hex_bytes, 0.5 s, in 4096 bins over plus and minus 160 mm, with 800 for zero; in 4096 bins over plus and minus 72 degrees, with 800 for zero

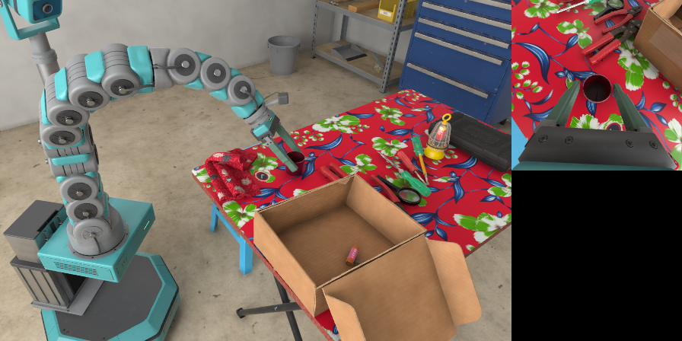R 102 590 804, 64 75 -16, -24 0 -97, 64. Camera 1372, 0 62 79, 100 0 0

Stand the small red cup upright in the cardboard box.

7EC80281D8087FA8073FC
